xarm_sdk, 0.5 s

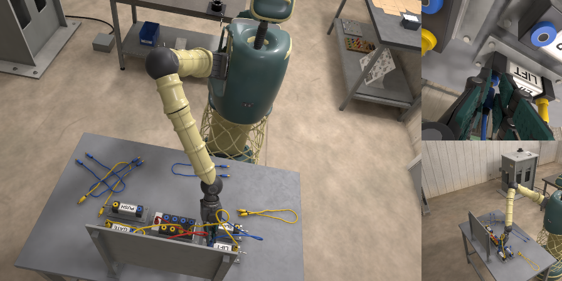R 853 -133 88, 56 11 -82, -18 98 1, 14. Base. Camera 1301 -244 1299, -61 5 -79, -6 99 11
arm.set_servo_cartesian([852.7, -133.3, 88.4, 179.2, 35.1, -170.2])
arm.set_gripper_position(103)
base.move(0.0, 0.0, 0.0)

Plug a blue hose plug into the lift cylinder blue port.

arm.set_servo_cartesian([852.9, -133.7, 75.9, 179.2, 34.9, -170.3])
arm.set_gripper_position(64)
